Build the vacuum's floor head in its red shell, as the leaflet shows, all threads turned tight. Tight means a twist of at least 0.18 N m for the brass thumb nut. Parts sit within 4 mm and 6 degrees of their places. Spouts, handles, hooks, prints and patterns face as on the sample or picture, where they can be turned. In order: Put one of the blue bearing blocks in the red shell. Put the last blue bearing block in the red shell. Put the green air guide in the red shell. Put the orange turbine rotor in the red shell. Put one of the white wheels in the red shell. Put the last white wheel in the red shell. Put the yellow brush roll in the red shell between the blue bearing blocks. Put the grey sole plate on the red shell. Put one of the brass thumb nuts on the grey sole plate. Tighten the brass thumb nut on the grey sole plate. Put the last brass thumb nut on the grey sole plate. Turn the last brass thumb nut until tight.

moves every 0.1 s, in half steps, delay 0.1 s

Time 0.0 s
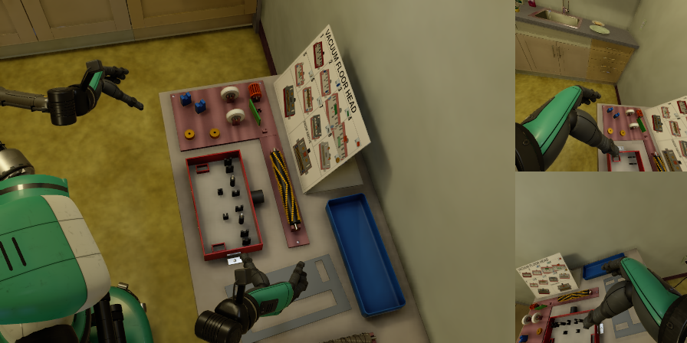C562 R519766342499555583598518489096t515488623i521606624m504606625r487607622l472604602e484795243 L438767447570567524544487411096t515512623i521394624m504394625r487393622l472396602e343769436

hold
R498494501 L498494501
R497482499e494478494 L497484499e492480494
R496468499e486458488 L497472499499500498500e487458492
R495456497501500497500e480444485 L495460497e485444494
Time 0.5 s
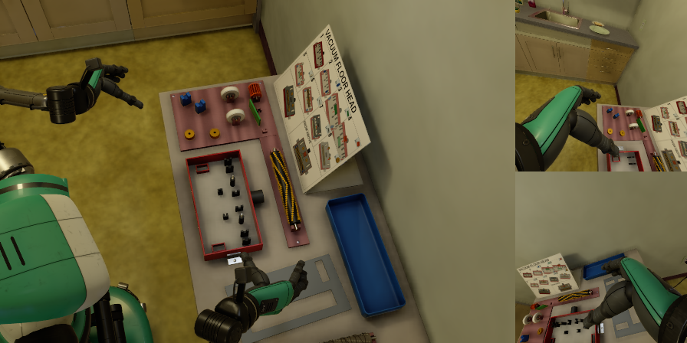C562 R519764342499555583598518489096t515488623i521606624m504606625r487607622l472604602e484793243 L438765448570567524543486411096t515512623i521394624m504394625r487393622l472396602e343767435

R495452497e482442489 L493452498e491442499
R497448499e485442494 L497448499e497444505
R500450500e486442496 L502450499e500446506
R503460501e485450494 L503460501e497452505
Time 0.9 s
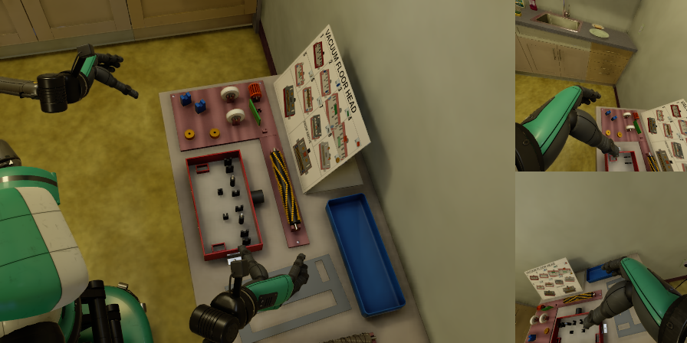C562 R518752341500555584598517489096t515488623i521606624m504606625r487607622l472604602e480780241 L437754447571567524543486411096t515512623i521394624m504394625r487393622l472396602e341755435

R502464499e486454496 L500462500502500499500e497456503
R500464500e486456496 L500462500e497456505
R499462498e486454496 L500460500e499454504
R500462500e486454496 L500462500e499456504
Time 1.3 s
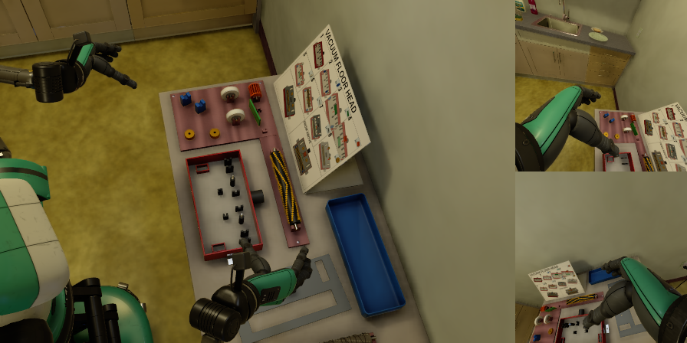C562 R519744341500555584598517489096t515488623i521606624m504606625r487607622l472604602e477769240 L437745447571566525543487411096t515512623i521394624m504394625r487393622l472396602e340745436

R500464500e487454498 L500462500e500458506
R500458500e487450498 L502458499e502454506
R500458500e489450497 L502458499e502454506
R502462499e489456499 L500462500498500501500e502458506
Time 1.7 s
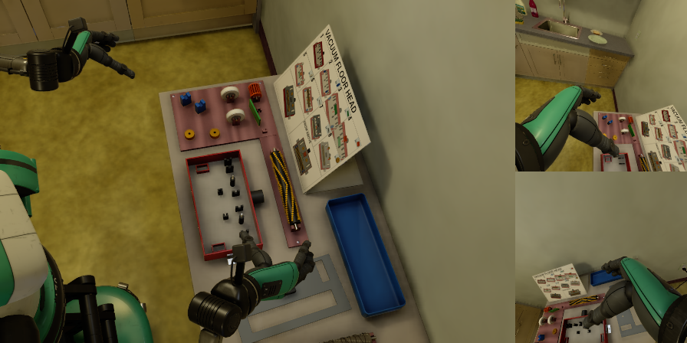C562 R518734342500555584598517489096t515488623i521606624m504606625r487607622l472604602e474756239 L437736447571566525543487411096t515512623i521394624m504394625r487393622l472396602e341733438

R502462499e489454499 L500460500e502458506
R503460501e489452499 L503460501e504456505
R503462501e491452499 L503460501e504458505
R503468501e491456497 L502466499e501460504
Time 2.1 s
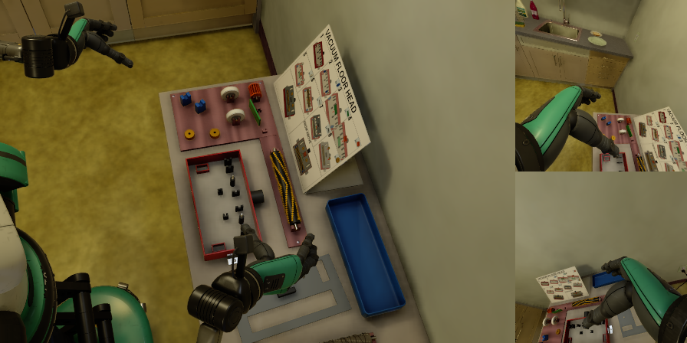C562 R519727342500555584598517489096t515488623i521606624m504606625r487607622l472604602e472749239 L438728447570567524543486411096t515512623i521394624m504394625r487393622l472396602e341726439

R502476499e490462495 L502476499e496458501
R502488499501500502500e492476496 L502488499e496474499
L500496500501500502500e500490500
hold
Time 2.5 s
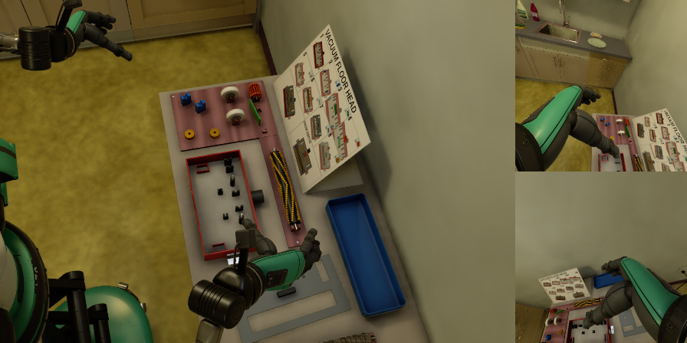C562 R519723342499555584598518489096t515488623i521606624m504606625r487607622l472604602e470741238 L438724447570567524544486411096t515512623i521394624m504394625r487393622l472396602e341718439

hold
hold
hold
B501503500
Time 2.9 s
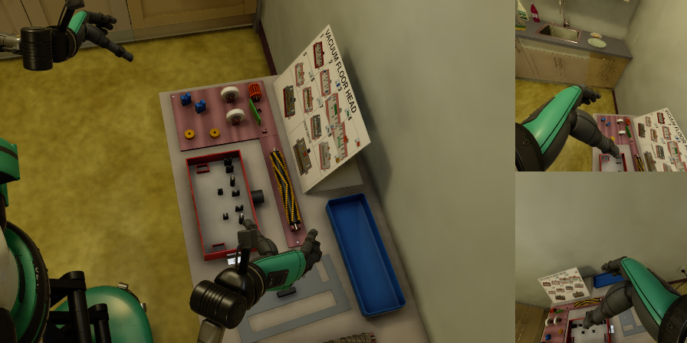C562 R520723342499555584598518489096t515488623i521606624m504606625r487607622l472604602e470741238 L438724448570567524544487411096t515512623i521394624m504394625r487393622l472396602e341718439

B505513500
B511527500
B517539500
B521548500
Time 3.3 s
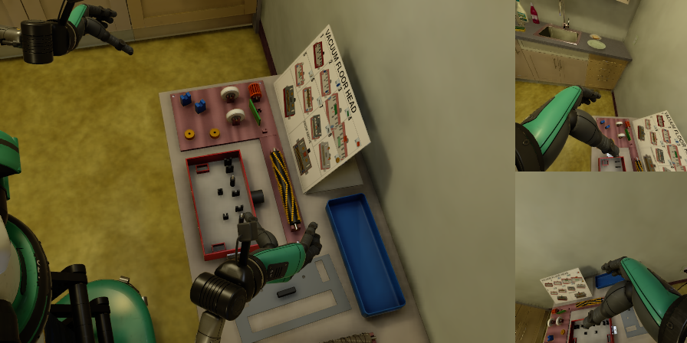C562 R520723347499554584598518489096t515488623i521606624m504606625r487607622l472604602e471741244 L439723453570567525544488411096t515512623i521394624m504394625r487393622l472396602e342718445

B523554500
B523554501
B521549501
B518541500
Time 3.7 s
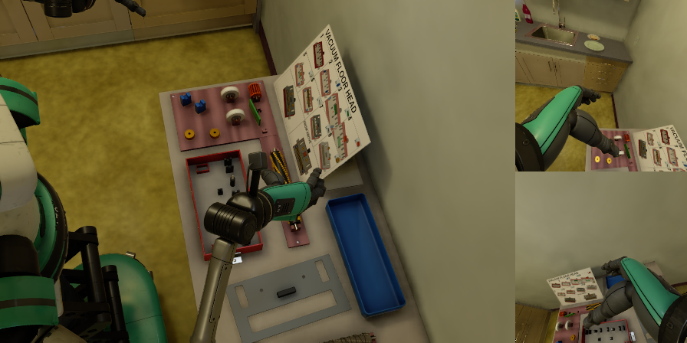C562 R524723376499555583598518489096t515488623i521606624m504606625r487607622l472604602e474741268 L442724481570568524544486411096t515512623i521394624m504394625r487393622l472396602e345718469

R499498490500500500500 B513531500
B508518500
hold
hold
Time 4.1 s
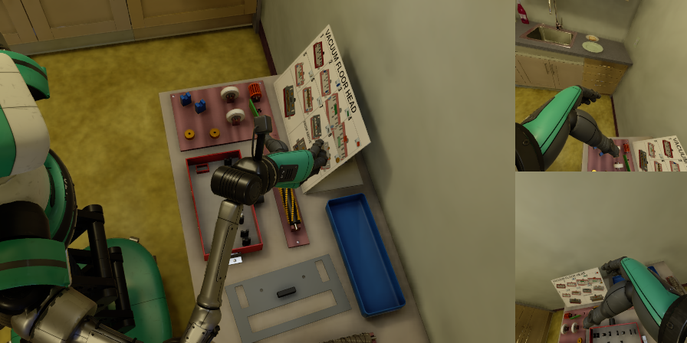C562 R525723389499556583598518489096t515488623i521606624m504606625r487607622l472604602e476741283 L444725494570568524544486411096t515512623i521394624m504394625r487393622l472396602e347718484

hold
hold
hold
R501500508
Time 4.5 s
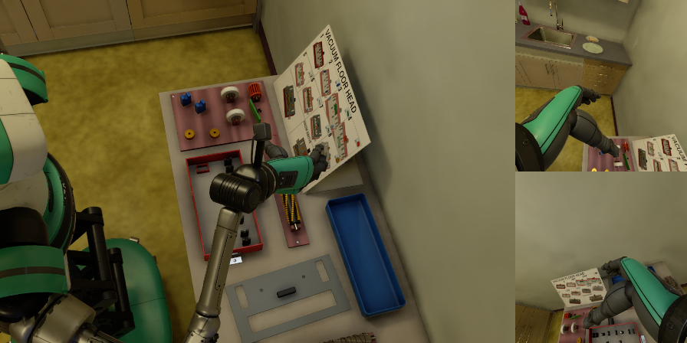C562 R525723386499555584598518489096t515488623i521606624m504606625r487607622l472604602e476741283 L444723491570567524544487411096t515512623i521394624m504394625r487393622l472396602e347718484

hold
hold
hold
hold
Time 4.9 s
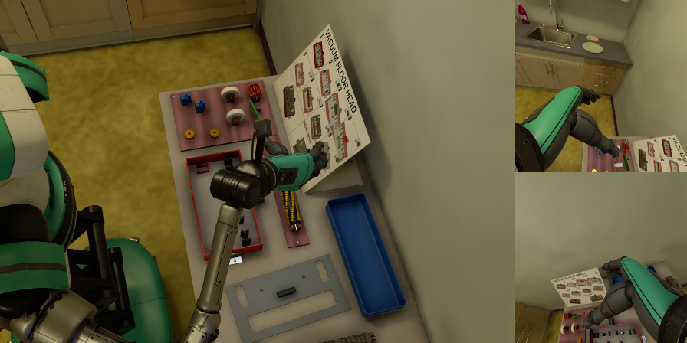C562 R525723387499555583598518489096t515488623i521606624m504606625r487607622l472604602e476741283 L444724493570567524544487411096t515512623i521394624m504394625r487393622l472396602e347718484

hold
R497502505501498502500
R490502509504496505500
R483504514509492510500
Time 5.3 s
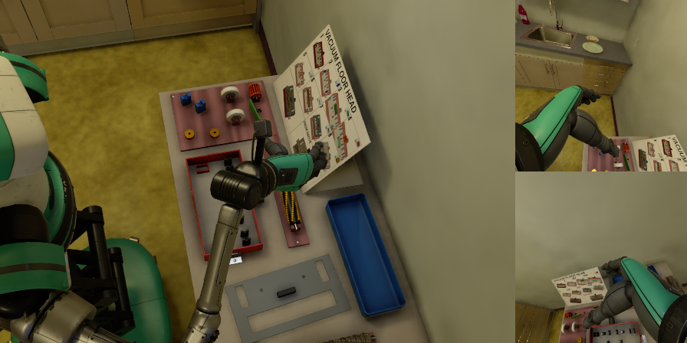C562 R525723387498555584598519490096t515488623i521606624m504606625r487607622l472604602e476741283 L444724493570567524544487411096t515512623i521394624m504394625r487393622l472396602e347718484

R477506518513490515500
R472506524516488518500
R465504528520484521500e498512501
R457502531523482526500e497514499
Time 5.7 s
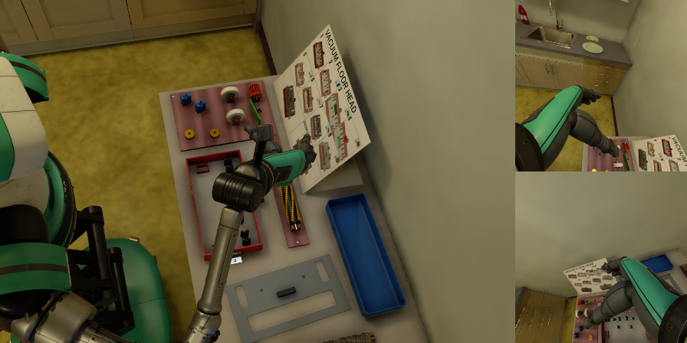C562 R519724392485545588595531501096t515488623i521606624m504606625r487607622l472604602e476744284 L444724492570567524544487411096t515512623i521394624m504394625r487393622l472396602e347718484

R453496530528480533500e496522501 L500500500
R449490531533480537500e497526503
R448482528536480541500e494528502
R449478523538478546500e492534502
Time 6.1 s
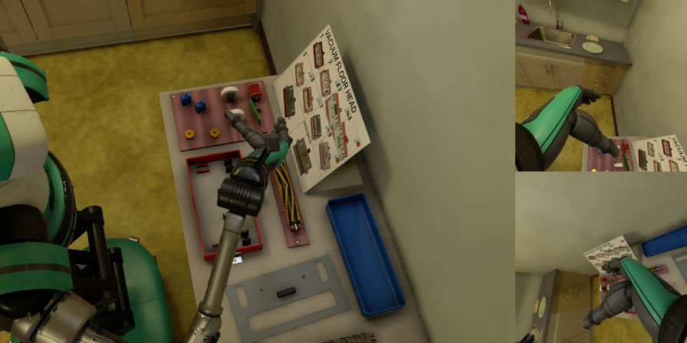C562 R507722399464518591583551523096t515488623i521606624m504606625r487607622l472604602e475748284 L444724492570567524544487411096t515512623i521394624m504394625r487393622l472396602e347718484

R453466517542480551500e490534503
R459460509546482557500e490536501
R470452499548482562500e487538500
R486448488548484569500e486540502
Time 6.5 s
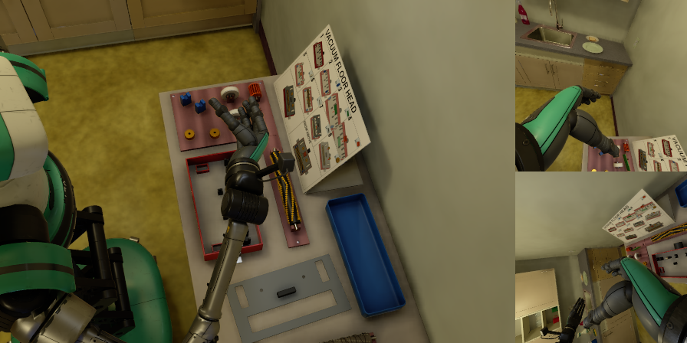C562 R497713402453472584553567552096t515488623i521606624m504606625r487607622l472604602e473755284 L444724492570567524544487411096t515512623i521394624m504394625r487393622l472396602e347718484

R503446478550486574500e484542503
R519452468551488578500e480546502
R539460460550490582500e478546503
R560472453548490588500e475544502
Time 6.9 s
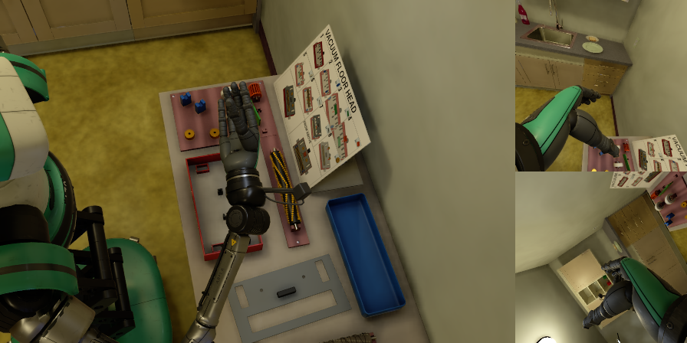C562 R500700396477424560509560580096t515488623i521606624m504606625r487607622l472604602e470764285 L444724492570567524544487411096t515512623i521394624m504394625r487393622l472396602e347718484

R577492447545490593500e473546502
R589514445544492595500e469546502
R598540445543494598500e466546500
R598566447539494601500e464544499
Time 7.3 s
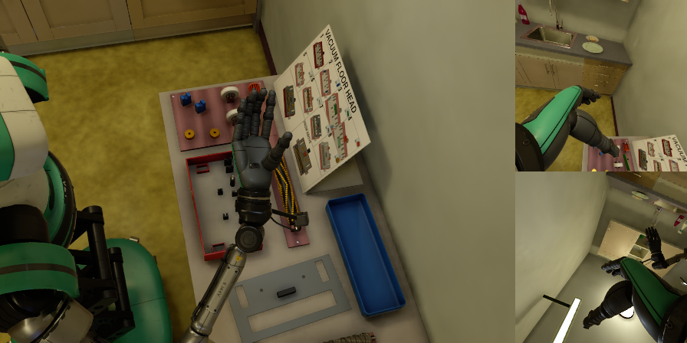C562 R520699383534412532473523593096t515488623i521606624m504606625r487607622l472604602e464773285 L444724492570567524544487411096t515512623i521394624m504394625r487393622l472396602e347718484

R594592452536490602500e461544498
R581614459534488603500e460542499
R567632467532488603500
R547644476529486600500
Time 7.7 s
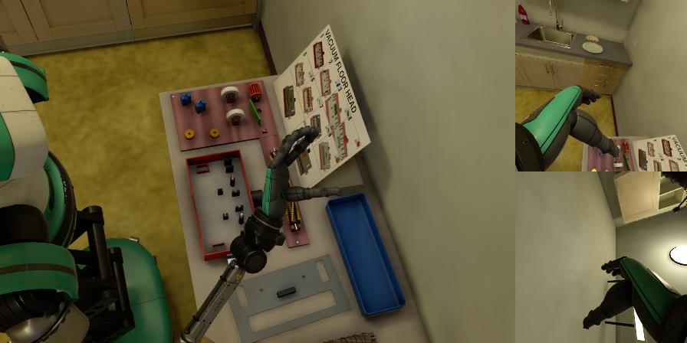C562 R543726372591462519468468589096t515488623i521606624m504606625r487607622l472604602e454784284 L444724492570567524544487411096t515512623i521394624m504394625r487393622l472396602e347718484

R525652486528484598500e455534498
R502652493527482596500e453536503
R482644497524480591500e453530499
R477632487517482583500e461520490
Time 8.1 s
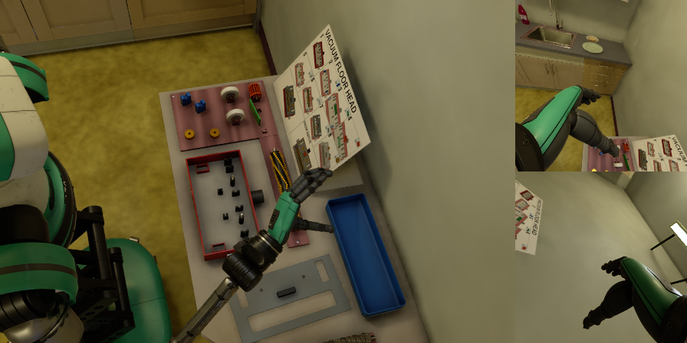C562 R544761371592526531492437577096t515488623i521606624m504606625r487607622l472604602e445790282 L444724492570567524544487411096t515512623i521394624m504394625r487393622l472396602e347718484

R479616469507484573500e469508483
R483600453500486563500e477498476
R478580446498484553500e482492472
R471564449499482547500e484490471
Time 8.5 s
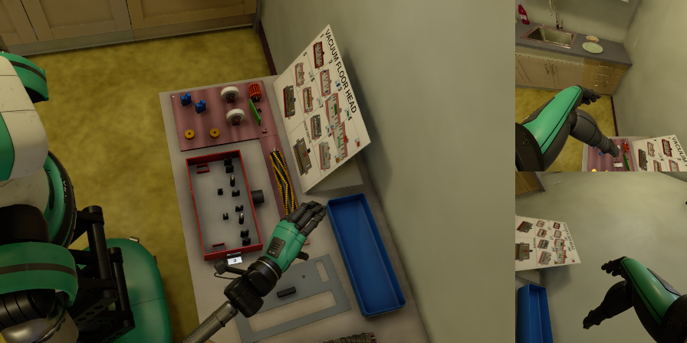C562 R540783364569561540513436576096t515488623i521606624m504606625r487607622l472604602e440790279 L444724492570567524544487411096t515512623i521394624m504394625r487393622l472396602e347718484

R466546454501480542500e487488475
R463530457504480537500
R460520462506480530500
R462510466506482525500
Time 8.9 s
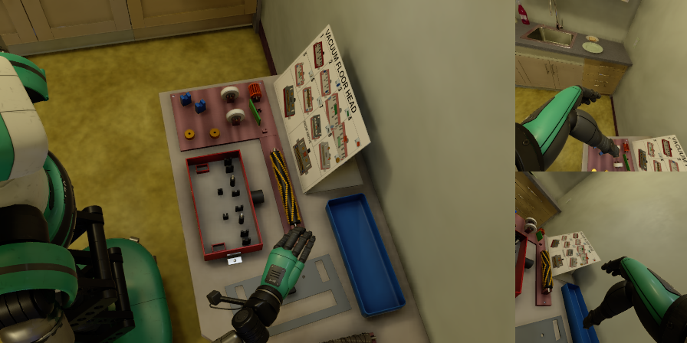C562 R531793354541577549519440578096t515488623i521606624m504606625r487607622l472604602e437788273 L444724492570567524544487411096t515512623i521394624m504394625r487393622l472396602e347718484

R465502469507482523500
R468496475508482518500e495490485
R472494478509486514500e495490485
R477492480508488510500e496492487
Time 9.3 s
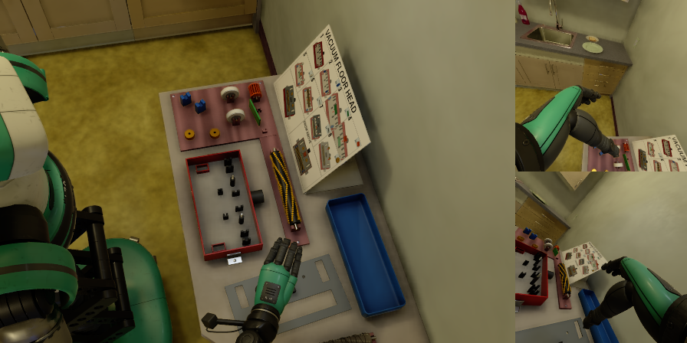C562 R523793348523578558518438577096t515488623i521606624m504606625r487607622l472604602e435786270 L444724492570567524544487411096t515512623i521394624m504394625r487393622l472396602e347718484

R482492485507490508500e498494492
R486492490504492507500
R491494492
R496498495501498502500
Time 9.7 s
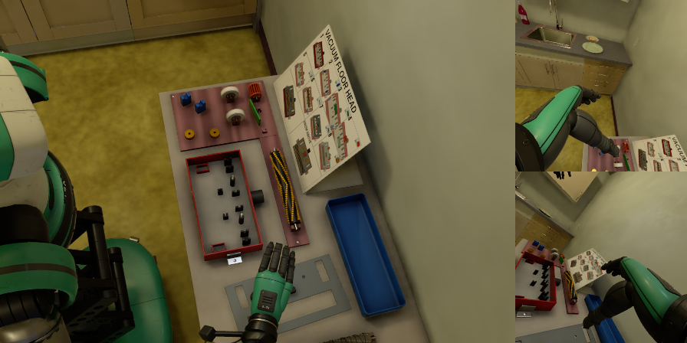C562 R518792345514577562517436575096t515488623i521606624m504606625r487607622l472604602e434785267 L444724492570567524544487411096t515512623i521394624m504394625r487393622l472396602e347718484

hold
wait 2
Lm500501500
Li498500500m500515500r500508501l500501501
Li496500500m500547485r500538496l502520507
